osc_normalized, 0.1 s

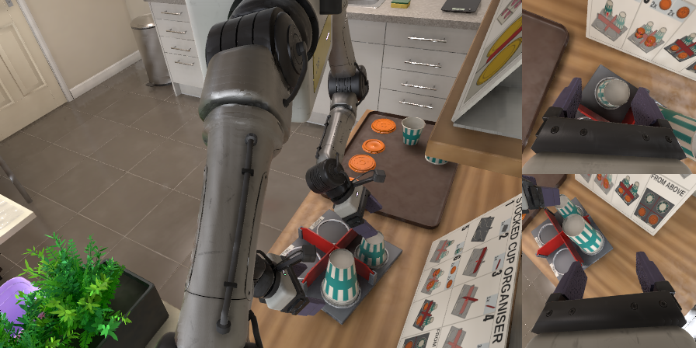R 88 -252 209, 59 39 -71, 55 -84 0, 79. L 206 23 133, 69 -6 -72, -9 -100 0, 79. Base. Camera 190 -671 896, -27 71 -65, 96 26 -11

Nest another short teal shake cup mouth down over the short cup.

[0.000, 0.000, 0.000, 0.000, 0.000, 0.000, -0.68, 0.022, 0.145, 0.004, 0.002, -0.004, 0.069, -0.69, 0.000, 0.000, 0.000]
